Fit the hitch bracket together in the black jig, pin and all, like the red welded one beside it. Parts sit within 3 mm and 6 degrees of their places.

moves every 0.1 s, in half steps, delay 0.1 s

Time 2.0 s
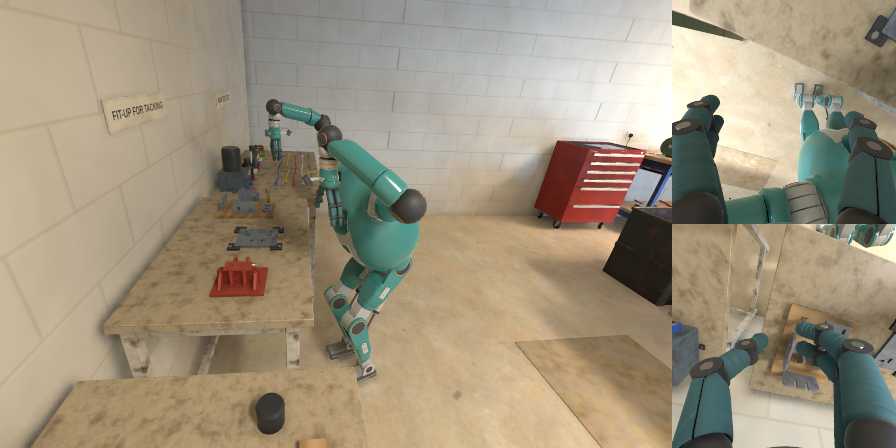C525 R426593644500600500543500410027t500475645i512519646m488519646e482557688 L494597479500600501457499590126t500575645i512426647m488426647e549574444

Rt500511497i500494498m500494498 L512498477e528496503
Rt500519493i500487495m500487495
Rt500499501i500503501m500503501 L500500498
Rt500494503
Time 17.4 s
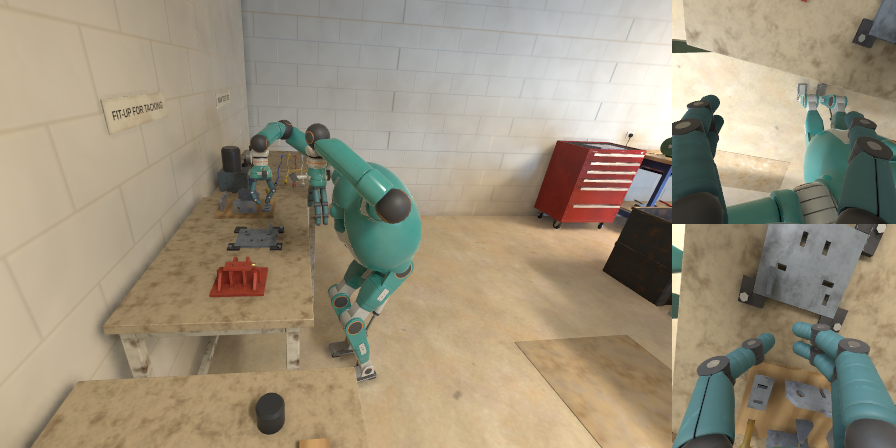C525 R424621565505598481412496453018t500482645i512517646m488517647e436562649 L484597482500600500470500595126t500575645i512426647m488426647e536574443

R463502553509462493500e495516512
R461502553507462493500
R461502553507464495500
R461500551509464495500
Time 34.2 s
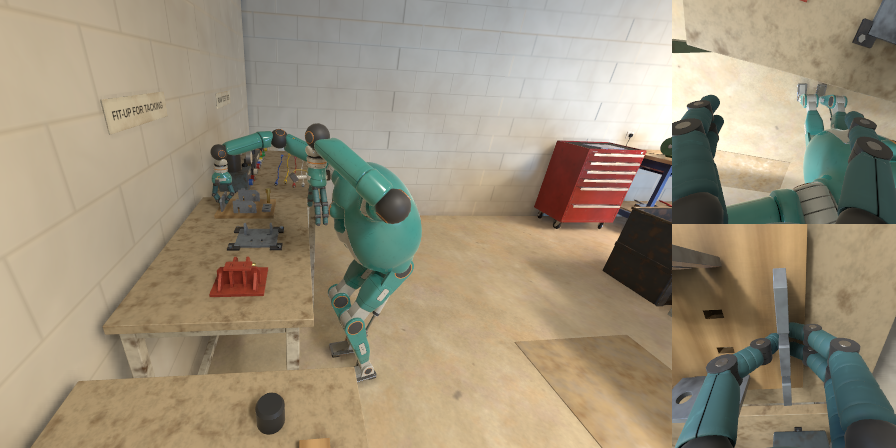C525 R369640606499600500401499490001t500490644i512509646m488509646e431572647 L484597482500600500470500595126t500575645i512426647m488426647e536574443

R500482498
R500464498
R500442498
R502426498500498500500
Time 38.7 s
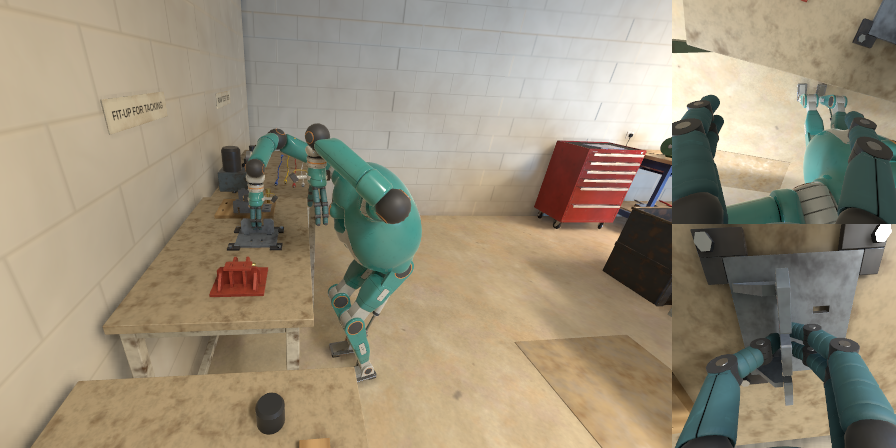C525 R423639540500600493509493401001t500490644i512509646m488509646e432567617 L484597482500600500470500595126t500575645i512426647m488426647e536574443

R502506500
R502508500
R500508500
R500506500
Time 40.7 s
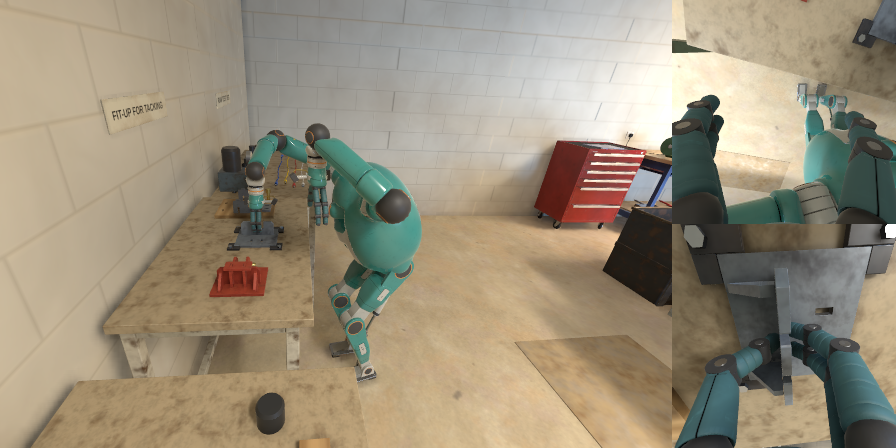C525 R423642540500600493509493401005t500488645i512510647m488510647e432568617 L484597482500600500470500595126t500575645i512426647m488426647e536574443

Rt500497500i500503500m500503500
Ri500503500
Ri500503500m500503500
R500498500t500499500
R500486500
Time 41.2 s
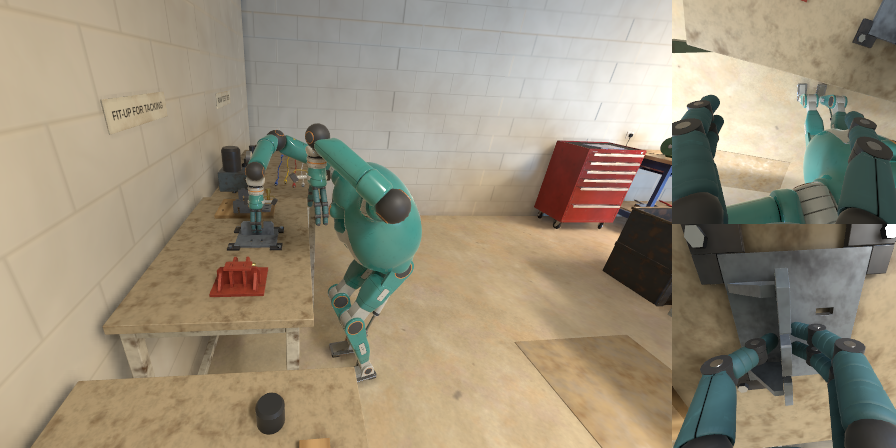C525 R423642540500600493509493401011t500485645i512514647m488514647e432568617 L484597482500600500470500595126t500575645i512426647m488426647e536574443

R500470500t500499501i500501500
R502450500
R500434502
R495422510t500499500e515468513
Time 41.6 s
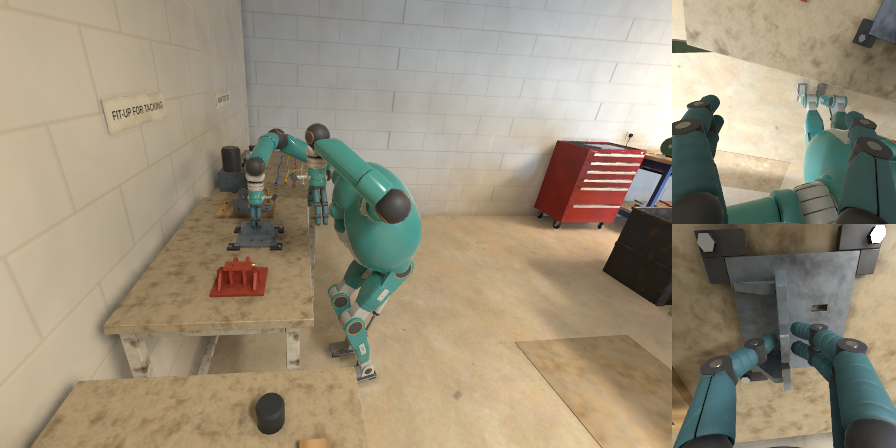C525 R423634540500600493510493401014t500484646i512515647m488515647e433565618 L484597482500600500470500595126t500575645i512426647m488426647e536574443

R488424523t500498500i500502500m500502500e514468521
R475452552502500500500e506480543
R460484579504500500500e498494564
R455500590e495502572
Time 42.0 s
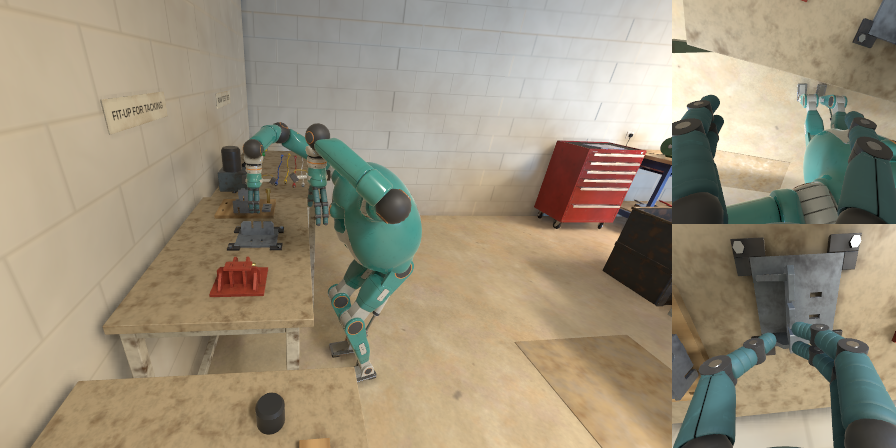C525 R420621548500600494509494401017t500482646i512517647m488516647e435560627 L484597482500600500470500595126t500575645i512426647m488426647e536574443

R455502590504500500500
R457502590506500501500
R457502590
R457502590504500498500e506510563
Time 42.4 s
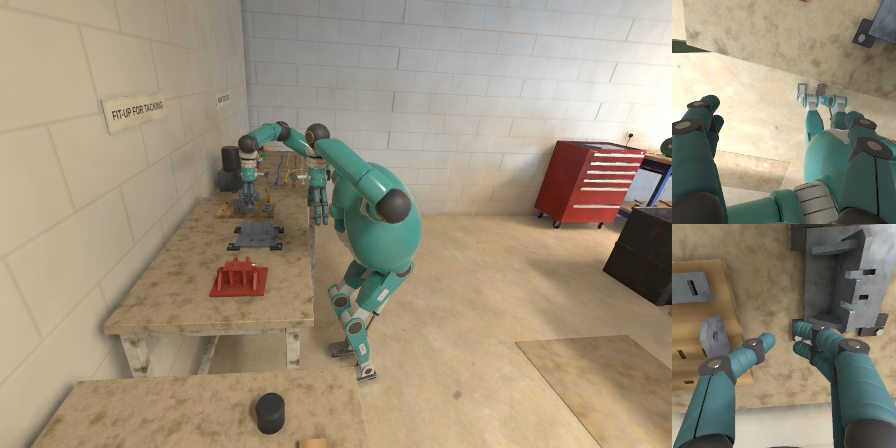C525 R410621568499600496510496401018t500482646i512517647m488517647e434563643 L484597482500600500470500595126t500575645i512426647m488426647e536574443

R457502588504500498500e509508555
R461502577504500500500e508508547
R470508563504500500500e506510539
R480516540
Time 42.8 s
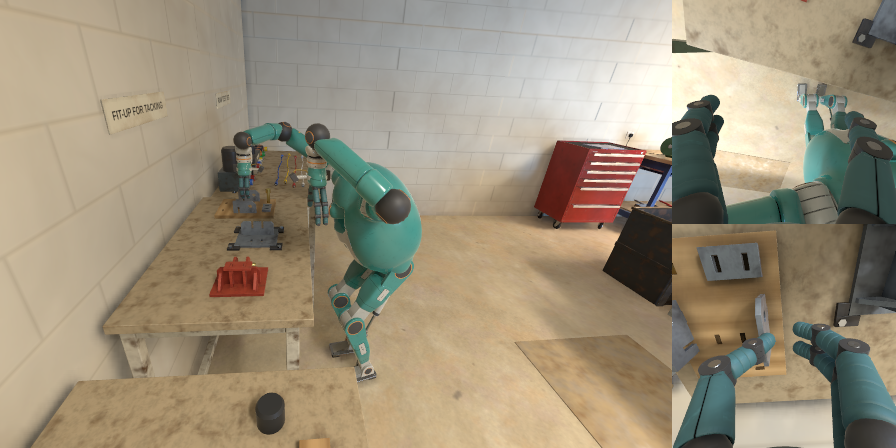C525 R401622586500600498510498400018t500482646i512517647m488517647e436565654 L484597482500600500470500595126t500575645i512426647m488426647e536574443

R490522519
R498514504
hold
R500500500
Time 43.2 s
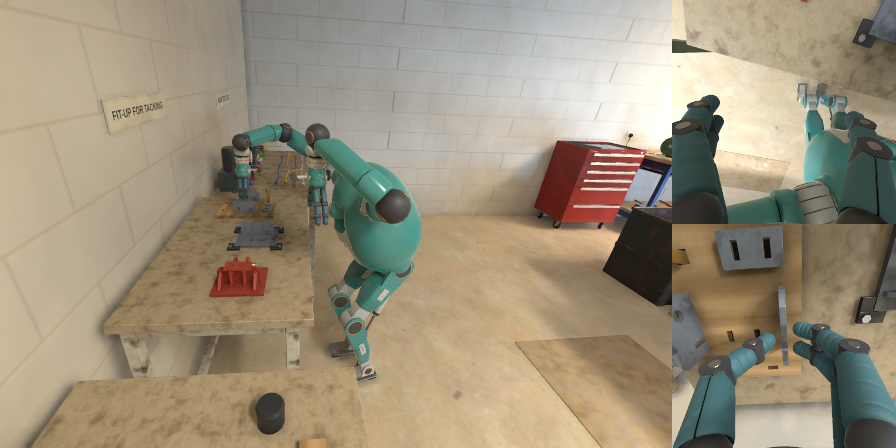C525 R399625590500600499510499400018t500482646i512517647m488517647e436566655 L484597482500600500470500595126t500575645i512426647m488426647e536574443

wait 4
R500500500
hold
hold
R498510500502498500500
R496520502
R498530502
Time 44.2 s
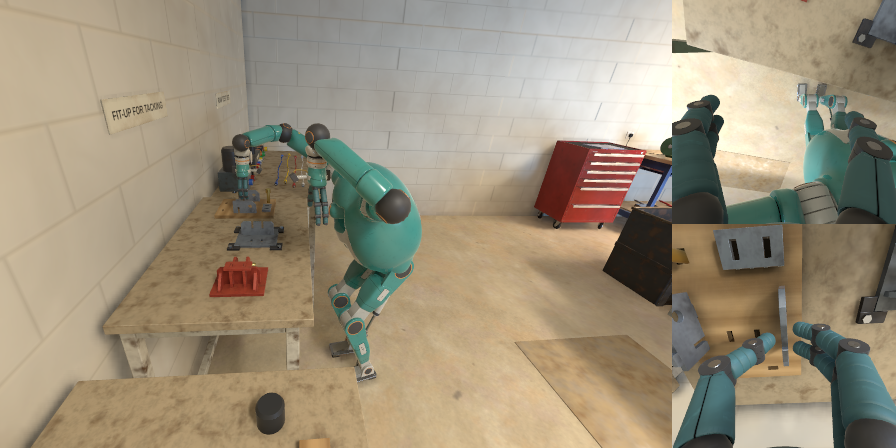C525 R399627590500600500510500401018t500482646i512517647m488517647e435567655 L484597482500600500470500595126t500575645i512426647m488426647e536574443

R500534500
R500532500
R500524500
R500512500
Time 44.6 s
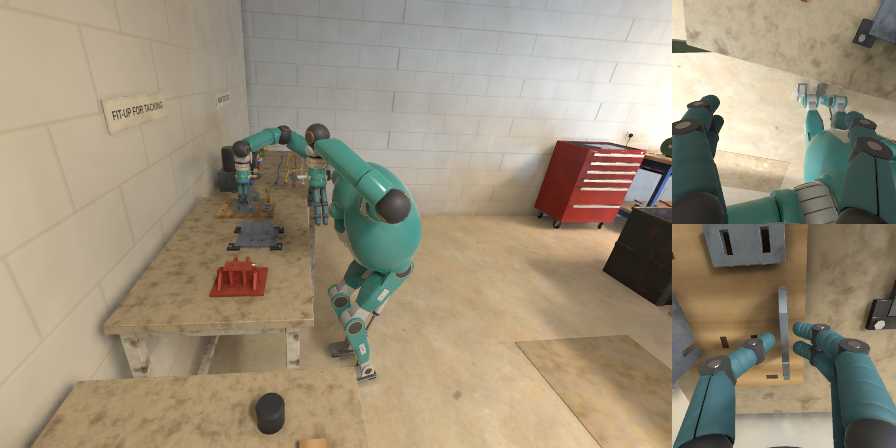C525 R399633590500600500510500401018t500482646i512517647m488517647e434570655 L484597482500600500470500595126t500575645i512426647m488426647e536574443

hold
R500500500
Rt500506500i500495500m500495500
hold
Rt500506500i500495500m500494500
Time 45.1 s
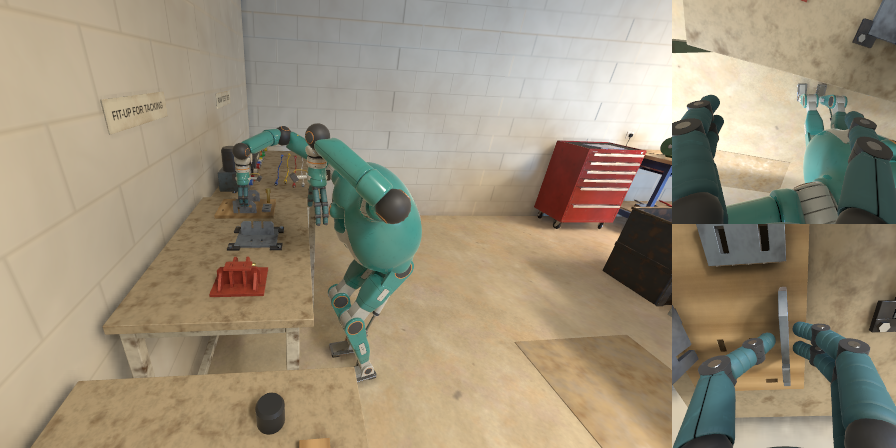C525 R399634590500600500510500401016t500483646i512517647m488516647e434570656 L484597482500600500470500595126t500575645i512426647m488426647e536574443

Rt500506500i500494500m500494500
Rt500506500i500495500m500494500
Rt500501500i500497500m500499500
Rt500512493i500491495m500490495
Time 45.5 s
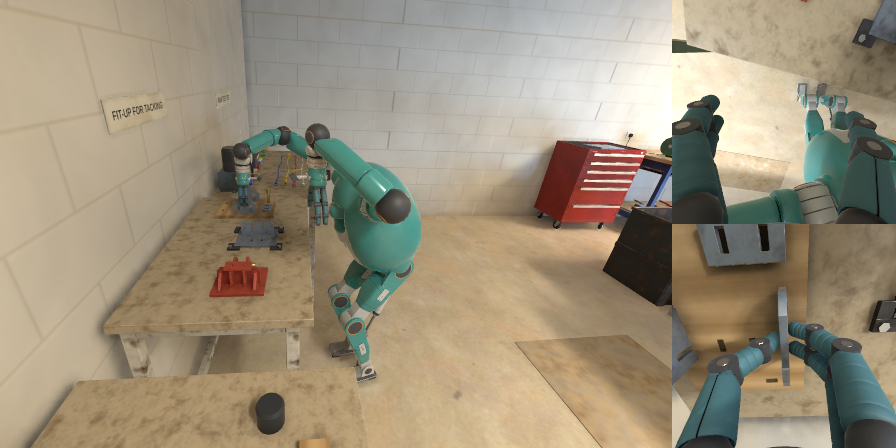C525 R399634590500600500510500401005t500489647i512511648m488511648e434570656 L484597482500600500470500595126t500575645i512426647m488426647e536574443

Rt500524486i500482491m500481490
Rt500532478i500475486m500474485
Rt500531480m500475486
hold
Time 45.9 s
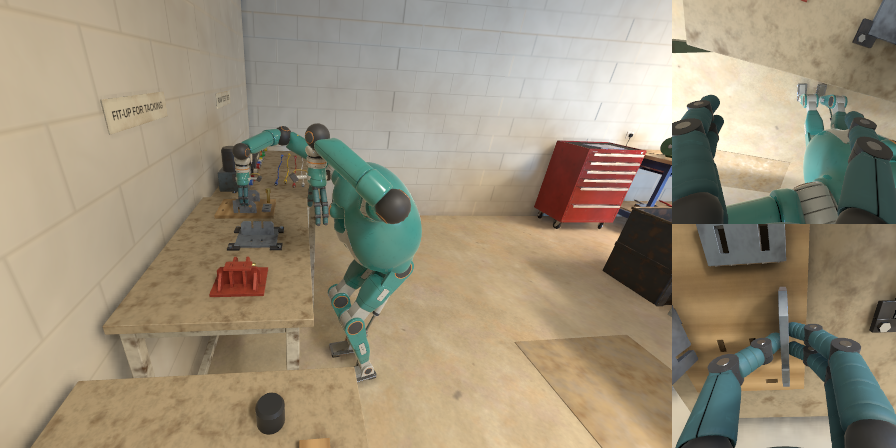C525 R399635590500600500510500401001t500491645i512510646m488510646e434570656 L484597482500600500470500595126t500575645i512426647m488426647e536574443

hold
R500484500
R500466500e508482499
R500444500
R502426498
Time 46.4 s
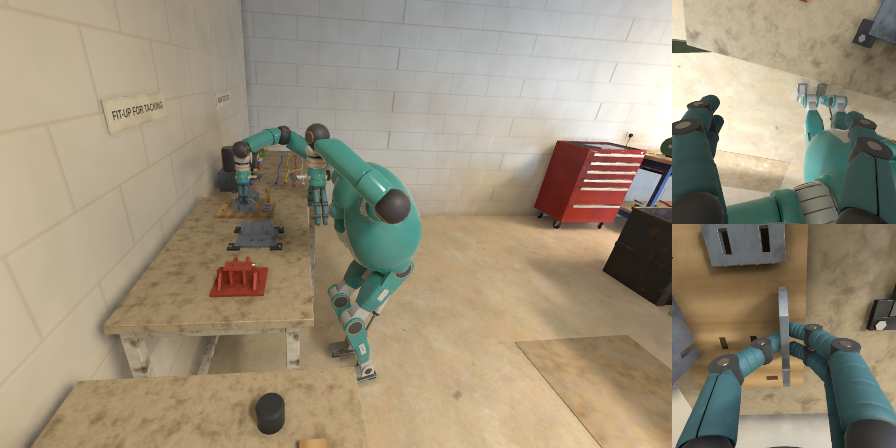C525 R399630591500600500510500401001t500491645i512510646m488510646e435567655 L484597482500600500470500595126t500575645i512426647m488426647e536574443

R505412490500506500500
R508410481500514502500e512464477
R517436467500524502500e509468471
R524470456500532500500e505478468
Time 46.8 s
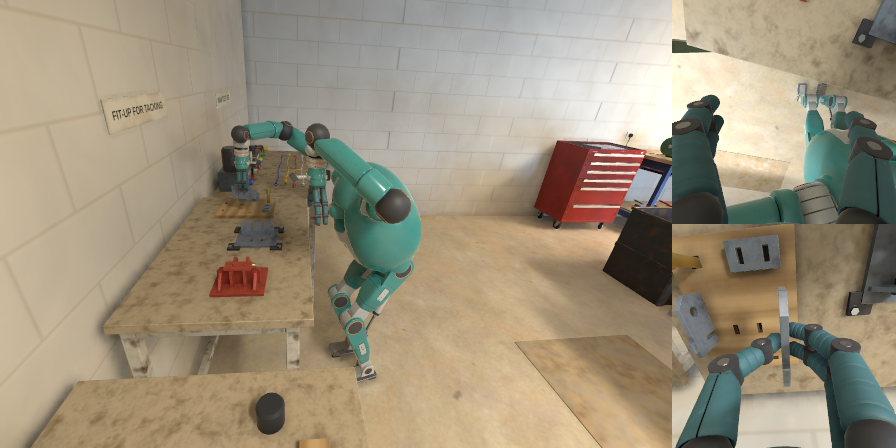C525 R400612588499600500503500400001t500491645i512510646m488510646e438561651 L484597482500600500470500595126t500575645i512426647m488426647e536574443

R525492452500536500500e501484468
R525498452498538500500e501486468
R525498452498538502500e503484468
R524500454500536502500e503486466
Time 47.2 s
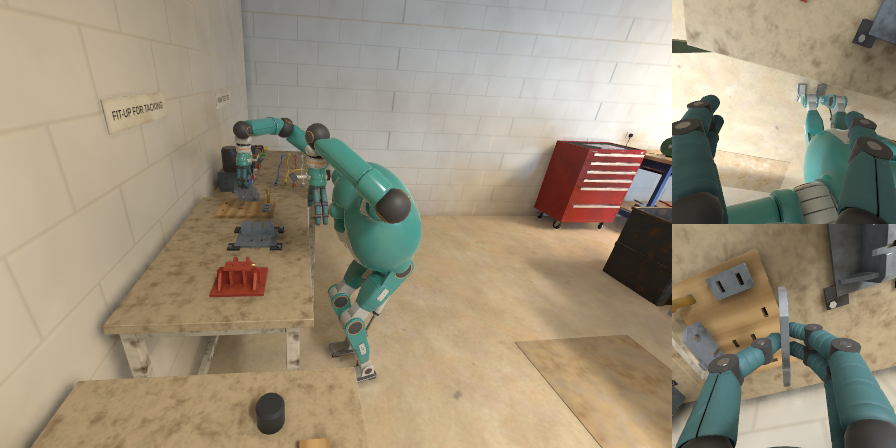C525 R405611577499600499476499403001t500491645i512510646m488510646e438557644 L484597482500600500470500595126t500575645i512426647m488426647e536574443

R525496452498536502500e503486466
R527498452498538500500e503486464
R527496452498538500500e506484462
R524498454498536500500e508486463
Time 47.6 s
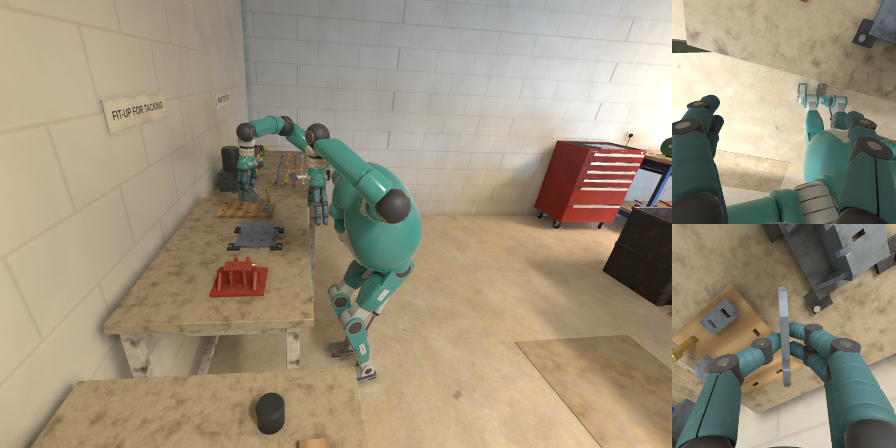C525 R410610568498600499453498412001t500491645i512510646m488510646e438555638 L484597482500600500470500595126t500575645i512426647m488426647e536574443

R524500454498536502500
R525498452498536502500
R527496452500536500500
R525498452500538500500
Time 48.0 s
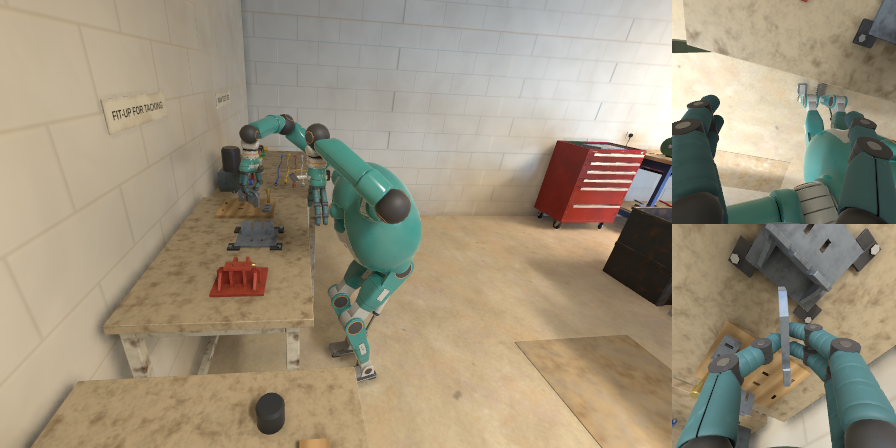C525 R416611557497600499428497431001t500491645i512510646m488510646e440552627 L484597482500600500470500595126t500575645i512426647m488426647e536574443

R525498452498538502500e506496458
R526498454498536502500e504502462
R524498454498536500500e508498459
R524498454498538500500e512494455
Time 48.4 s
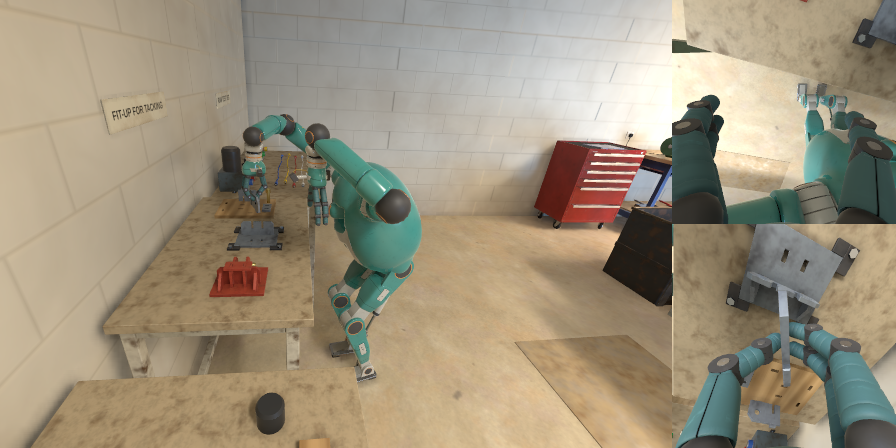C525 R422611546497600499412497454001t500491645i512510646m488510646e442551618 L484597482500600500470500595126t500575645i512426647m488426647e536574443

R527496452500536502500e508504457
R526502454500536502500e504510456
R520518460498532500500e506508462
R517532467498524500500
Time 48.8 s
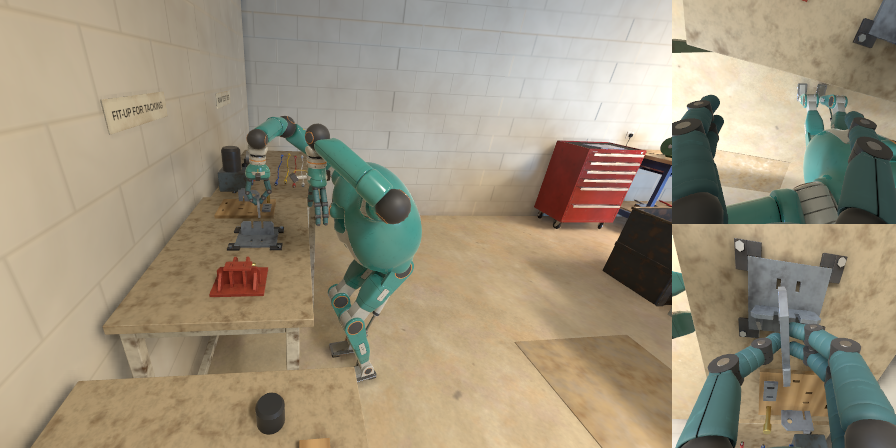C525 R427611536496600499402496480001t500491645i512510646m488510646e443552609 L484597482500600500470500595126t500575645i512426647m488426647e536574443

R510538483500514500500
R505530494500506502500
R502518500
hold
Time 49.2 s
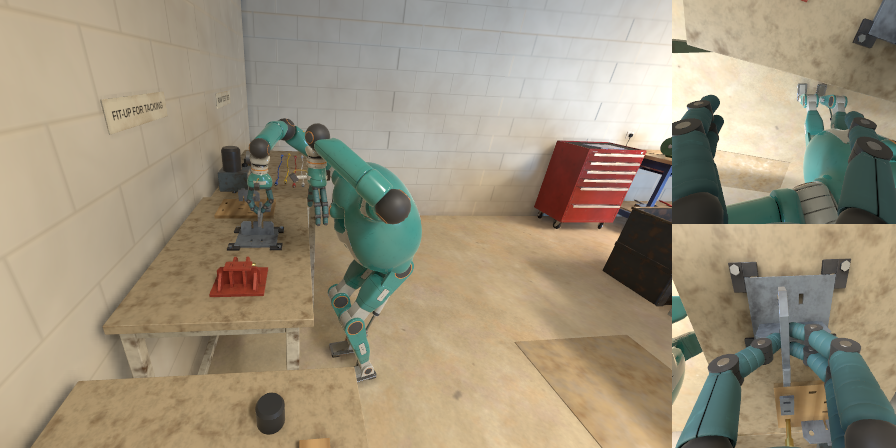C525 R429619532495600499401495489001t500491645i512510646m488510646e443554606 L484597482500600500470500595126t500575645i512426647m488426647e536574443

R500498500
hold
hold
R502502500500500498500
R502506500
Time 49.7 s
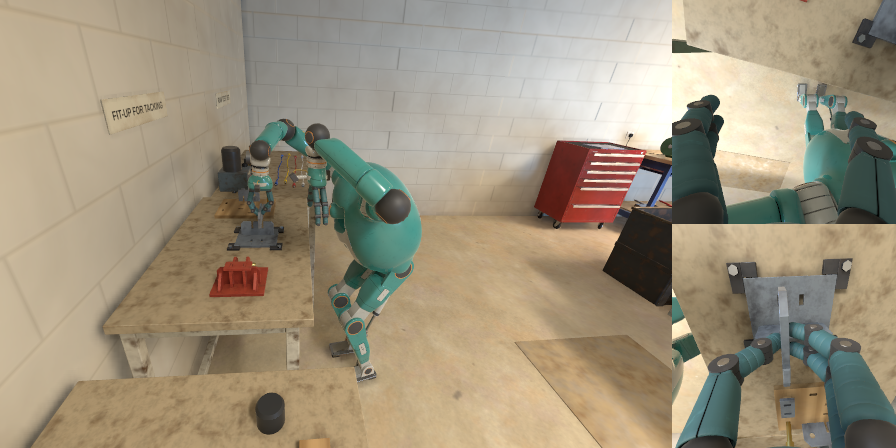C525 R429619532495600499401495489001t500491645i512510646m488510646e443554606 L484597482500600500470500595126t500575645i512426647m488426647e536574443

R502508500
R502508500
R500510500
R500510500
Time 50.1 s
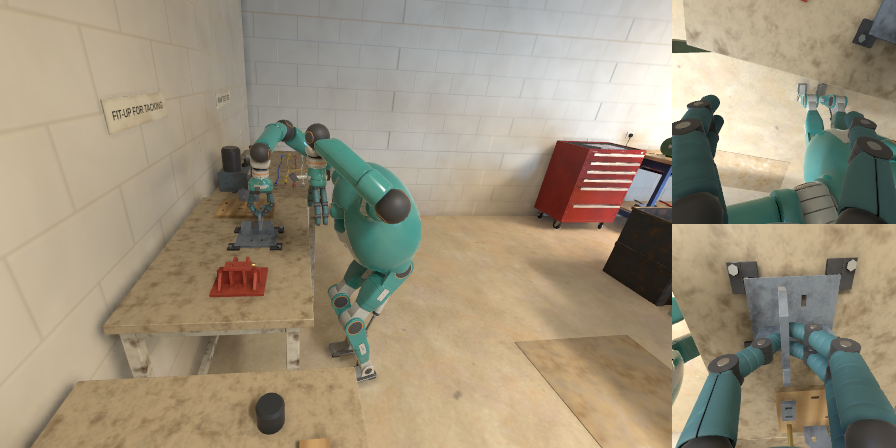C525 R429622532496600499401496489001t500491645i512510646m488510646e442556606 L484597482500600500470500595126t500575645i512426647m488426647e536574443

R500510502
R500508502
R500508500502502500500
R502508500
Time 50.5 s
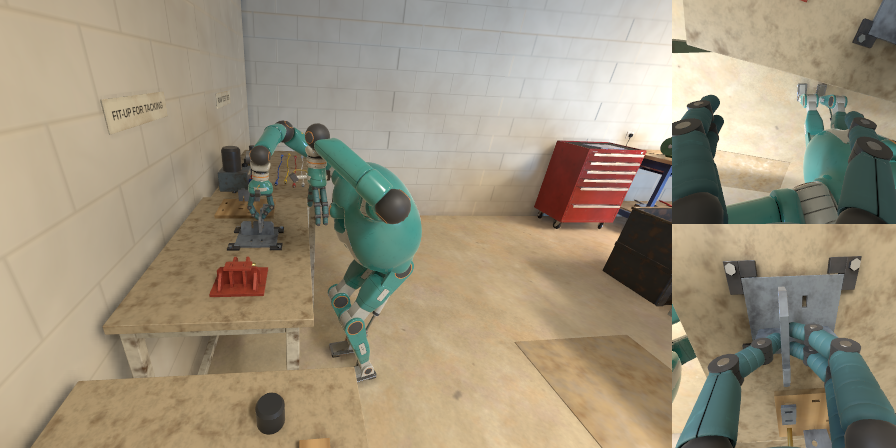C525 R429624533496600500401496489001t500491645i512510646m488510646e441557606 L484597482500600500470500595126t500575645i512426647m488426647e536574443

R502510500500500500500
R500510500
R500508500
R500508500t500529481i500475486m500475486
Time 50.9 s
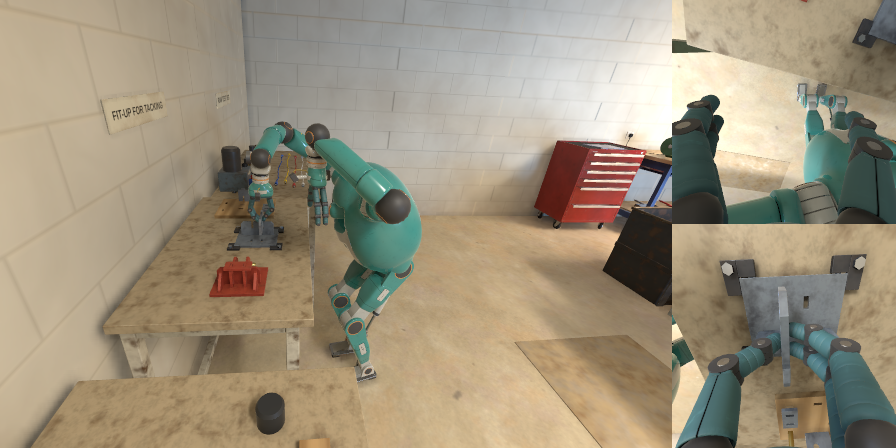C525 R429627532496600500401496489001t500491645i512510646m488510646e441558606 L484597482500600500470500595126t500575645i512426647m488426647e536574443

R500508500
R500510500
R500510500
R500508500
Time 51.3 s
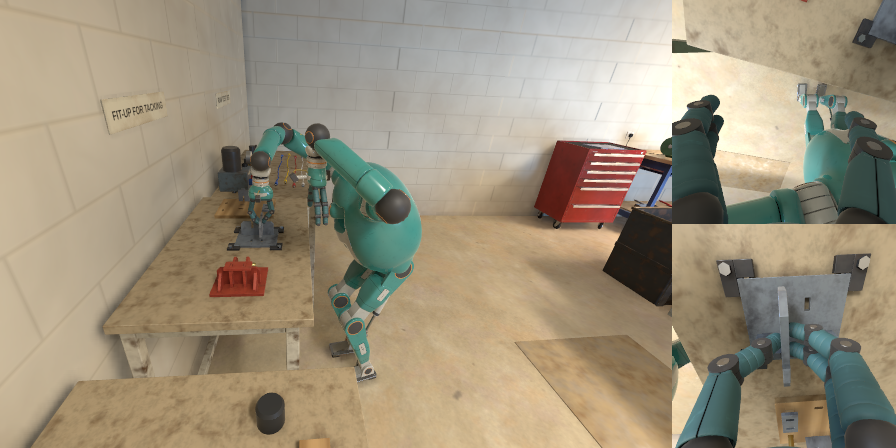C525 R429630532496600500401496489001t500491645i512510646m488510646e440559605 L484597482500600500470500595126t500575645i512426647m488426647e536574443

R502508500
R502510500
R500510500e502498498
R500508500
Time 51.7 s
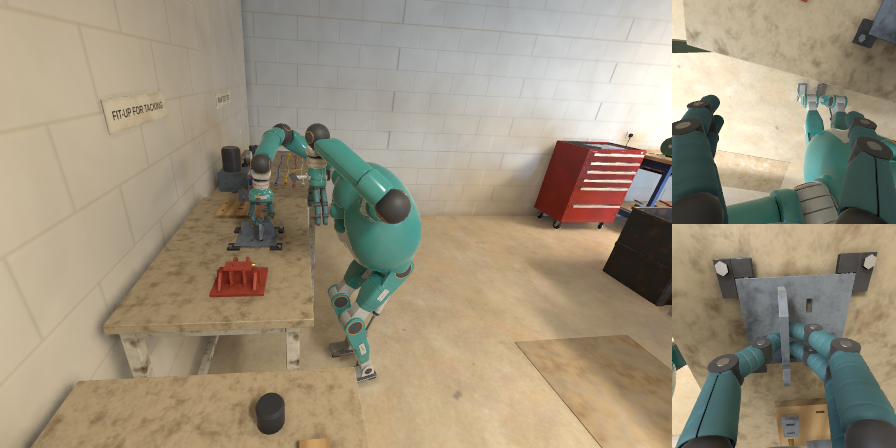C525 R429632532496600500401496489001t500491645i512510646m488510646e440559605 L484597482500600500470500595126t500575645i512426647m488426647e536574443

R500506500
R500510502
R500510500
R500508500
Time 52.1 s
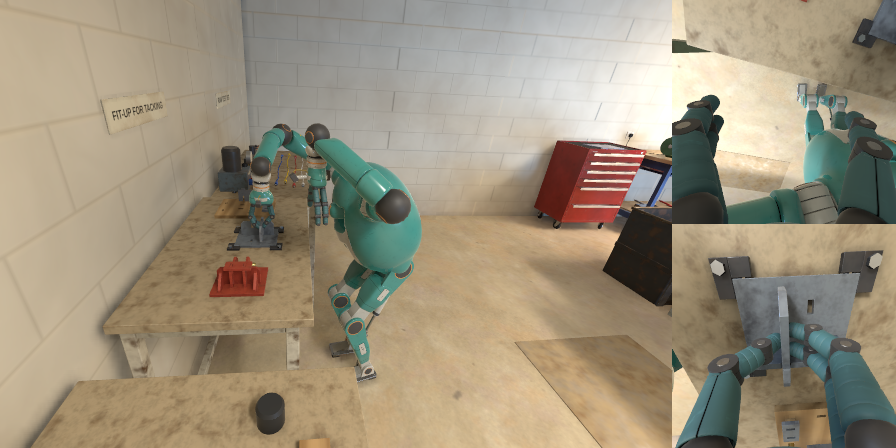C525 R429635532496600500401496489001t500491645i512510646m488510646e440560605 L484597482500600500470500595126t500575645i512426647m488426647e536574443

R502508500
R502508500
R500504500
hold
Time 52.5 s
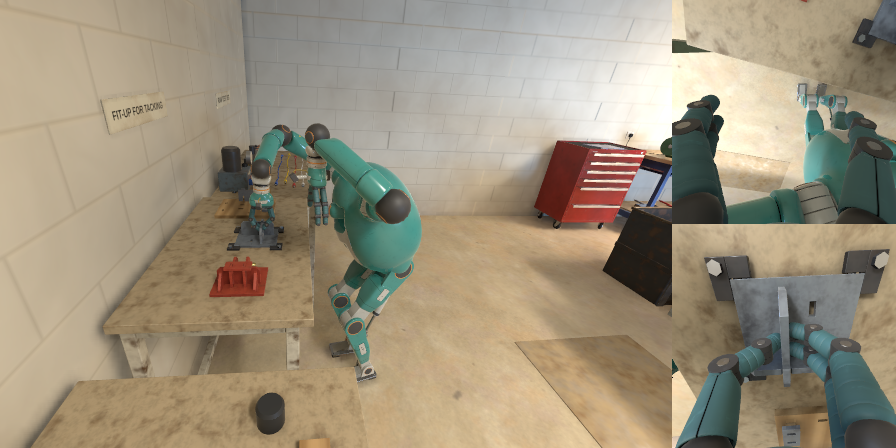C525 R429636532496600500401496489001t500491645i512510646m488510646e439561605 L484597482500600500470500595126t500575645i512426647m488426647e536574443

hold
R500504500t500516492i500487494m500486494
Rt500499500i500499500m500499500
Rt500498500i500501500m500501500
Rt500498500i500503500m500503500
Rt500497500i500504500m500504500
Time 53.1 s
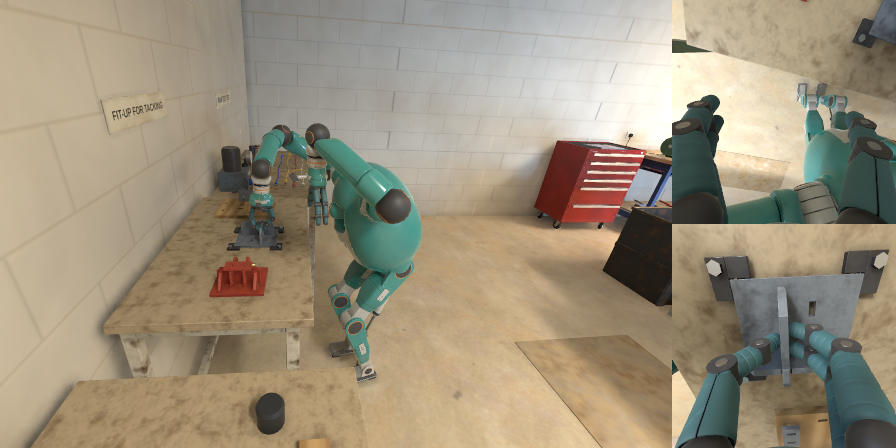C525 R429636532496600500401496489005t500489645i512511647m488511647e439561605 L484597482500600500470500595126t500575645i512426647m488426647e536574443

hold
Rt500498500
Rt500498500
Rt500498500m500501500
Rt500498500
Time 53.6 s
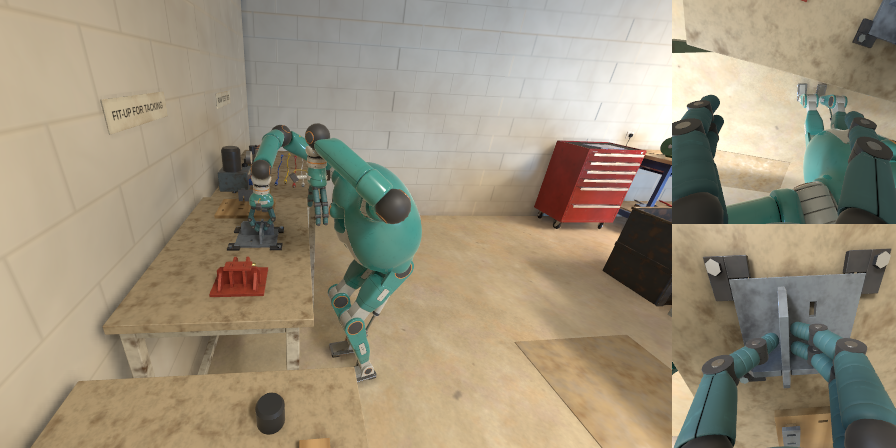C525 R429637532496600500401496489012t500485645i512515647m488515647e439561604 L484597482500600500470500595126t500575645i512426647m488426647e536574443

R500490500i500501500
R500474500
R500452502
R500432502e515472507
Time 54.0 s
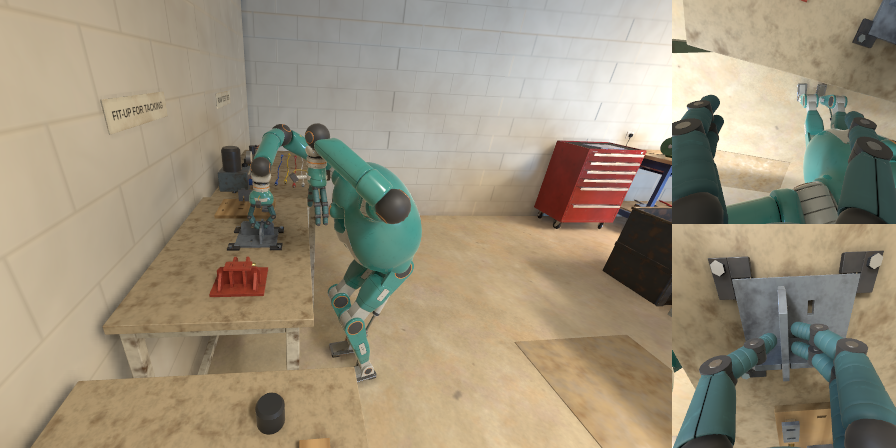C525 R429631533496600500401496489014t500484645i512516647m488515647e440559605 L484597482500600500470500595126t500575645i512426647m488426647e536574443

R492432517500490500500t500498500i500501500m500502500e510472521
R481456548500476500500e495482550
R473482572502468498500i500501500
R470494580502464498500
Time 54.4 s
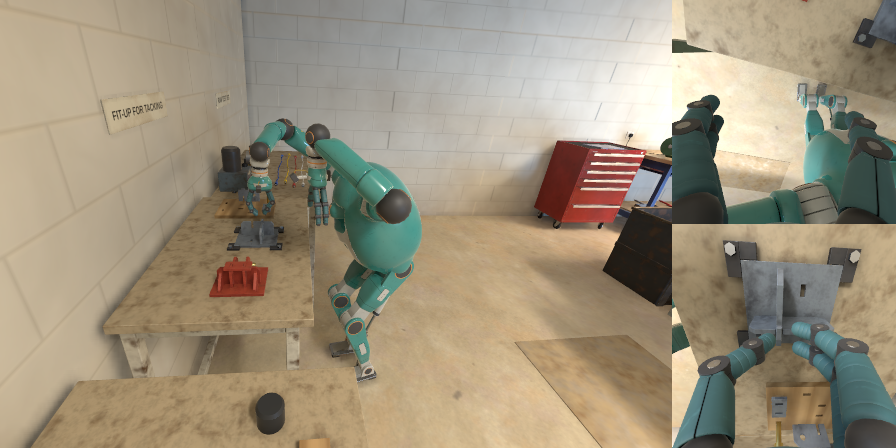C525 R426621542496600500403496475017t500482645i512516647m488517647e440555615 L484597482500600500470500595126t500575645i512426647m488426647e536574443

R470500580500462500500
R472502580502462500500e489506575
R472500580502462498500e493508574
R472500580502462498500e495512574
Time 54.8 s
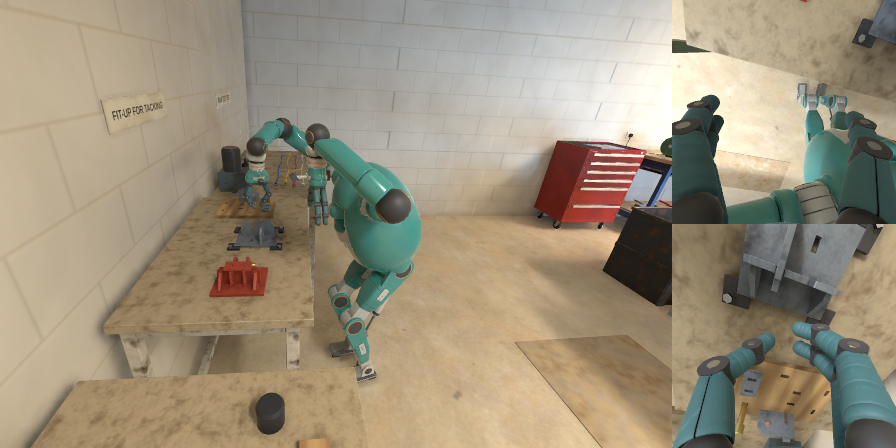C525 R420621559497600499415497448018t500482645i512517647m488517647e437557632 L484597482500600500470500595126t500575645i512426647m488426647e536574443

R470502580502462498500e497516572
R470502580502464500500e499518570
R471502578502464500500e504518569
R471500578500462498500e508516565
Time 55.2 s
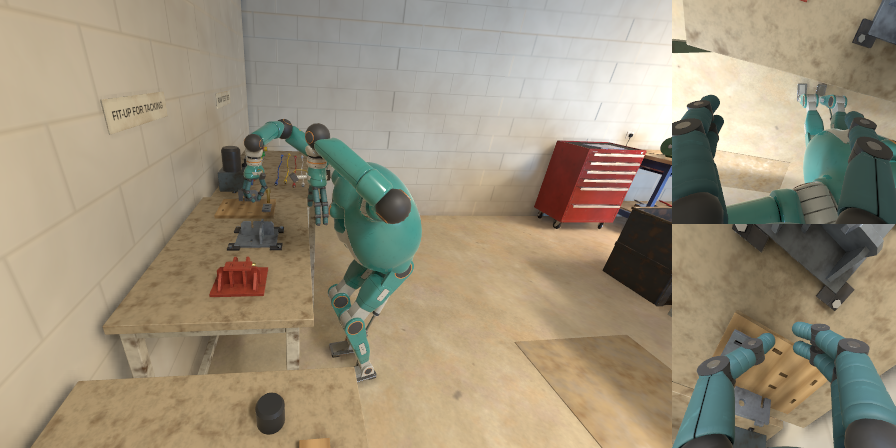C525 R413621577497600499432497426018t500482645i512517647m488517647e437561648 L484597482500600500470500595126t500575645i512426647m488426647e536574443

R472500580502462498500
R470500580502462500500
R470502580502462500500
R473502578502462498500
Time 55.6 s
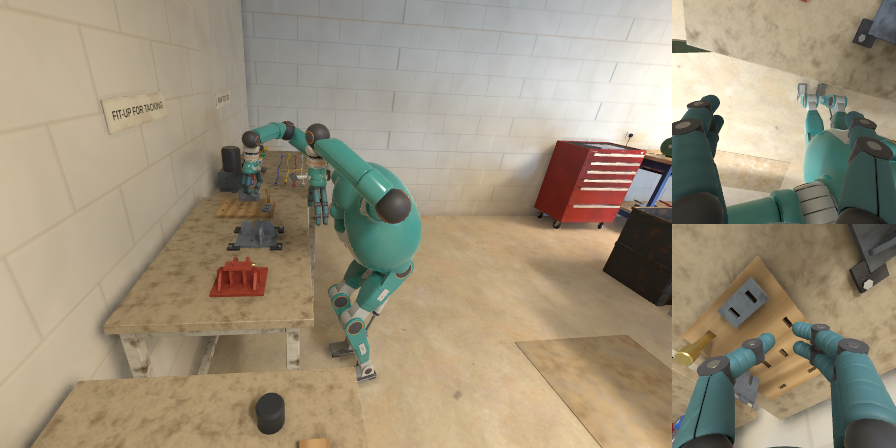C525 R407621594498600499456498410018t500482645i512517647m488517647e439565662 L484597482500600500470500595126t500575645i512426647m488426647e536574443

R473500578502462498500
R470500580500462498500e522514548
R470502580500462500500e522512544
R470500580502462500500e520514540
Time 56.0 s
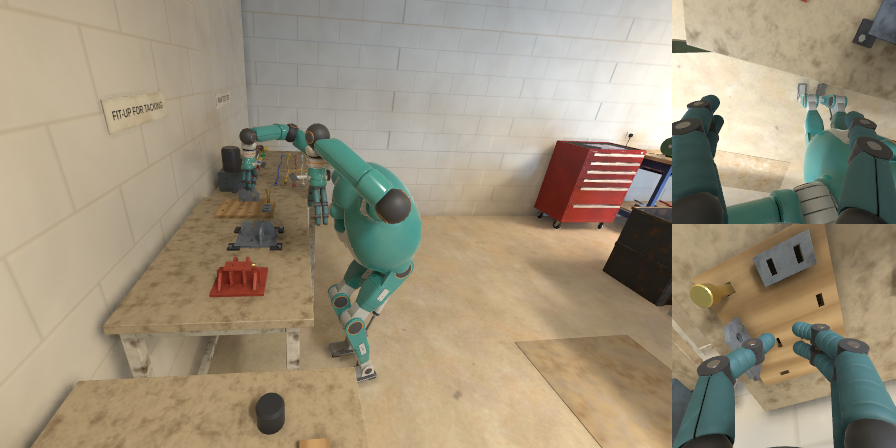C525 R401622612499600499484499401018t500482645i512517647m488517647e444569673 L484597482500600500470500595126t500575645i512426647m488426647e536574443

R473500576502464500500e517516534
R475502568502468500500e515514528
R481508550502476500500e512508519
R489520529500486500500
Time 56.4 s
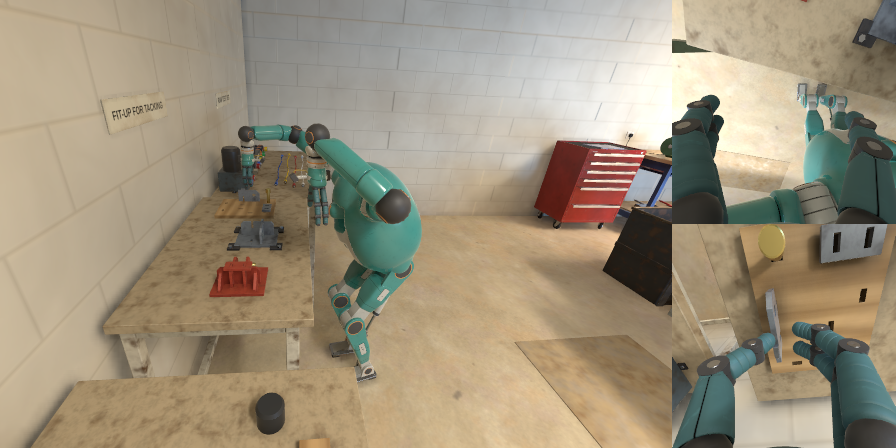C525 R396622626500600500507500400018t500482645i512517647m488517647e447572680 L484597482500600500470500595126t500575645i512426647m488426647e536574443

R495522512500492500500
R498512504
R500502500
hold
